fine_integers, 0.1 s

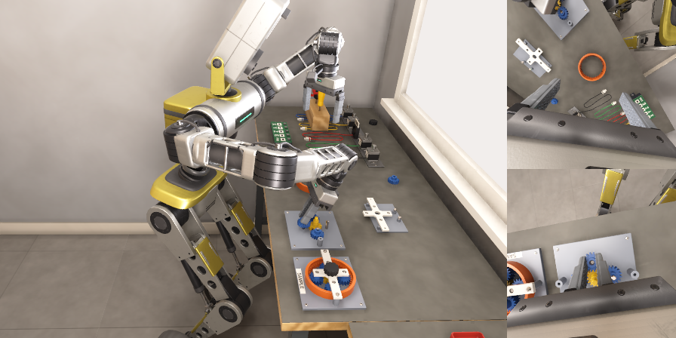R 348 -75 50, -34 -21 -92, -54 84 0, 17. L 290 161 271, 1 0 -100, -92 39 0, 110. Base. Camera 618 -1016 773, -36 78 -51, 90 44 4
34772,-7516,4970,7653,-26309,1562,1662,28988,16051,27115,-17313,26120,-6,11000,0,0,0

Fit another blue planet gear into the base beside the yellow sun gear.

34775,-7595,4714,7917,-26224,1740,0,28992,16031,27116,-17313,26120,-2,11000,-10,-5,0
